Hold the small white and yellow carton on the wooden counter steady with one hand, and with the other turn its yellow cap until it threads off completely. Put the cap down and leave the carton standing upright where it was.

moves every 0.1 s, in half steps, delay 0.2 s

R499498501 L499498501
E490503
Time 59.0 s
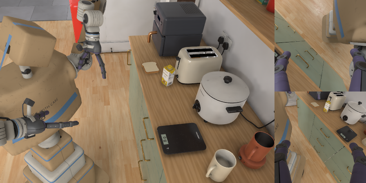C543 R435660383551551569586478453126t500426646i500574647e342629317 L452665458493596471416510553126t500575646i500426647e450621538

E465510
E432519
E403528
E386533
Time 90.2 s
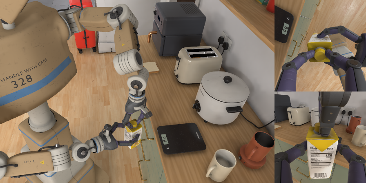C543 R501693396580517557558500418047t500469645i500533647e391668340 L503681396498600498422498437019t500517645i500482646e487596449

Lt500492497i500514495
Lt500501500i500499500
Lt500503500i500497500
Lt500504500i500496500
Lt500507500i500493500
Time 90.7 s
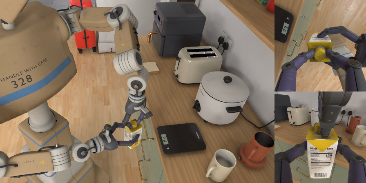C543 R501693396581518557558500418047t500469645i500533647e391668340 L503681396498600498423497437022t500519646i500481647e487596449

Lt500507500
Lt500504500i500496500
L498498504500502500500i500499500
L498498504500514500500
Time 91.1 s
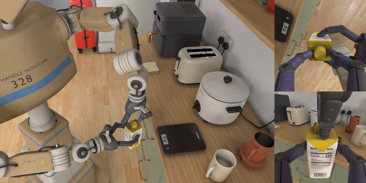C543 R501693396581518556557500418047t500469645i500533647e391668340 L503681396498600498423497436035t500526646i500474647e487595449

L498496504500522500500
L496496504500516500500
hold
hold
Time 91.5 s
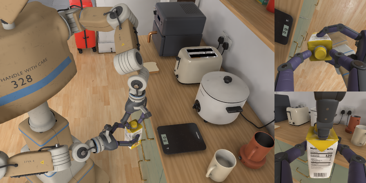C543 R501693396581517556557500418047t500469645i500533647e391668340 L503681397498600498419497442038t500527646i500473647e486595449

Lt500501500i500501499
Lt500496499i500507498
L498498502t500498500i500502500
Lt500495499i500508498
Lt500501501i500499501
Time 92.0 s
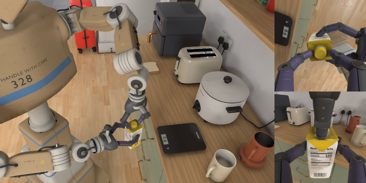C543 R501693396581517556557500418047t500469645i500533647e391668340 L503681397498600498416497446033t500526645i500476646e486595449

Lt500497501i500503501
Lt500497501i500502501
Lt500495500i500504500
Lt500495500i500505500
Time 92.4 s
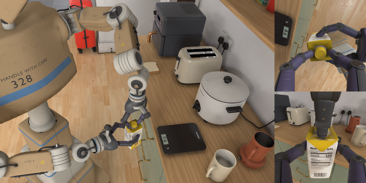C543 R501693396581517556557500418047t500469645i500533647e391668340 L503681397498600498416497446030t500524646i500478646e486595448

Lt500495498i500508497
Lt500482492i500526488
Lt500471485i500541475
Lt500468482i500544471
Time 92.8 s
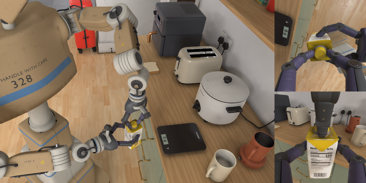C543 R501693396581517556557500418047t500469645i500533647e391668340 L503681397498600498416497446023t500520646i500481646e486595448

Lt500469483
Li500544472
hold
hold
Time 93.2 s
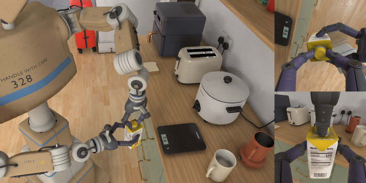C543 R501693396581517556557500418047t500469645i500533647e391668340 L503681397498600499416497446020t500518645i500482646e486595448

Rt500530490i500451475 L498496502500478502500
L498496502500456502500
L496496504502450500500
L496494504502454500500
L496494502500470500500
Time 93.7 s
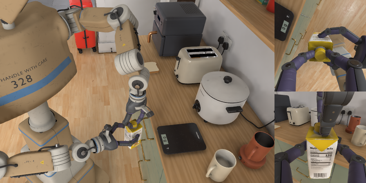C543 R501693396581517557557500418047t500469645i500533646e391668340 L503681397497600498429497430020t500518645i500482646e487596449

hold
hold
hold
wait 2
L496494502
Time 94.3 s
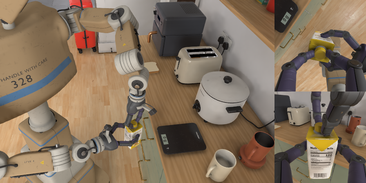C543 R501692396580517557558500418047t500469645i500533647e391668340 L503681397498600498442497419019t500518645i500482646e487597449

hold
hold
L498494502500474500500
L498494502502450502500e495502493
L496494502502444502500
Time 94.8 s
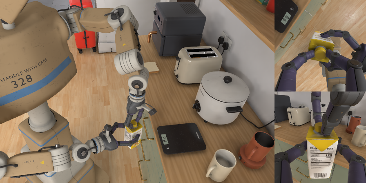C543 R501692396580517557558500418047t500469645i500533647e391668340 L503681397498600498444497417020t500518645i500482646e487597449

L496494502500448500500e496500496
L496496504500466500500
hold
hold
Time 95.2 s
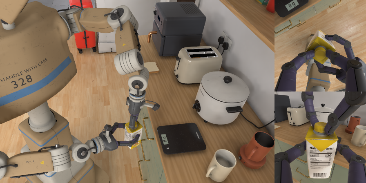C543 R501692396581517556557500418047t500469645i500532646e391668340 L503681396498600498476498403020t500518645i500482646e487597448

L498496502500476500500
L498494502500452500500e497502494
L498494502502434502500
L496494502502422502500e495500493
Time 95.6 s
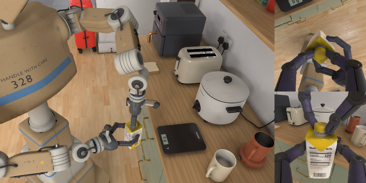C543 R501692396581517556557500418047t500468646i500532646e391668340 L503681397498600498493498400020t500518645i500482646e487597448

L496496502502412500500e495496495
L496494502502404500500
L498494504502402500500e499506494
L498496504502404502500e496498496
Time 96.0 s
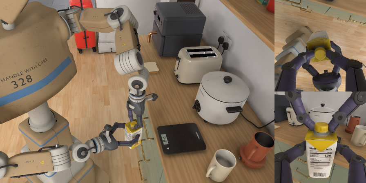C543 R501692396581517556557500418047t500468646i500532646e391668340 L503681396498600499552500415020t500518645i500482646e487597448

L498494502502404502500e495498493
L498494502502404500500e495502491
L496494502502402500500e495500493
L496496502502400502500
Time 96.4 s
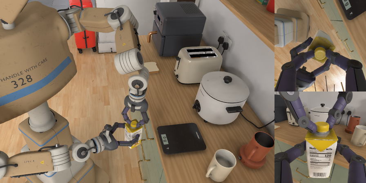C543 R501692396581517556557500418047t500469646i500532646e391668340 L503680397498600498596502472020t500518645i500482646e487597448

L498494502502400502500e495504491
L498494502502400502500e493498491
L496494502502402500500e495498493
L498494504502402500500
